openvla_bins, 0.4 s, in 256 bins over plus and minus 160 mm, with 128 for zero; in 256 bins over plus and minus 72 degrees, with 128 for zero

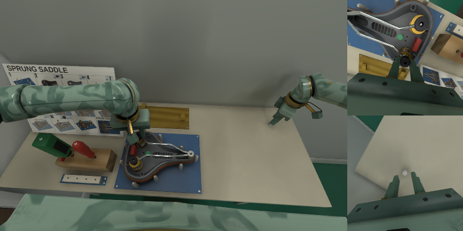R 458 17 683, -2 56 83, -63 64 -44, 33. L -129 67 541, 1 56 83, -100 7 -3, 26. Base. Camera 614, 0 -56 -83

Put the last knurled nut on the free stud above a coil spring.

128 128 128 128 128 128 76 127 128 130 128 133 136 41 128 128 128
